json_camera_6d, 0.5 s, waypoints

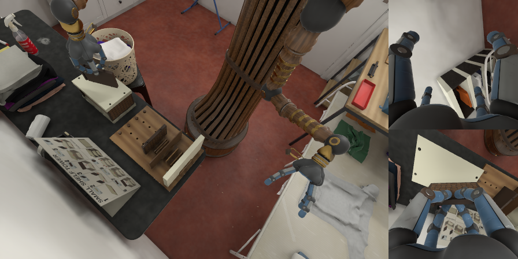R -479 -292 914, -10 43 90, 51 80 -32, 21, tips 0 -19 179, 19 -1 177, -2 21 178, -22 2 178. L 389 274 808, -62 76 20, -11 -33 94, 195, tips 0 110 179, 110 0 179, 0 -110 179, -110 0 179. Base. Camera 1803, 10 -43 -90
{"right": {"position": [-0.479, -0.292, 0.914], "rotation": [0.855, -0.423, 0.301, 0.509, 0.797, -0.325], "gripper": 0.021, "thumb": [0.000, -0.019, 0.179], "index": [0.019, -0.001, 0.177], "middle": [-0.002, 0.021, 0.178], "ring": [-0.022, 0.002, 0.178]}, "left": {"position": [0.389, 0.274, 0.808], "rotation": [-0.780, -0.556, -0.288, -0.108, -0.333, 0.937], "gripper": 0.195, "thumb": [0.000, 0.110, 0.179], "index": [0.110, 0.000, 0.179], "middle": [0.000, -0.110, 0.179], "ring": [-0.110, 0.000, 0.179]}, "base": [0.000, 0.000, 0.000]}

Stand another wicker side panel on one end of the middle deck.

{"right": {"position": [-0.567, -0.363, 0.944], "rotation": [0.336, -0.834, 0.439, 0.936, 0.347, -0.056], "gripper": 0.006, "thumb": [-0.001, -0.009, 0.173], "index": [0.010, 0.006, 0.173], "middle": [0.002, 0.007, 0.171], "ring": [-0.008, -0.006, 0.170]}, "left": {"position": [0.389, 0.274, 0.809], "rotation": [-0.780, -0.556, -0.287, -0.108, -0.333, 0.937], "gripper": 0.195, "thumb": [0.000, 0.110, 0.179], "index": [0.110, 0.000, 0.179], "middle": [0.000, -0.110, 0.179], "ring": [-0.110, 0.000, 0.179]}, "base": [0.000, 0.000, -0.001]}
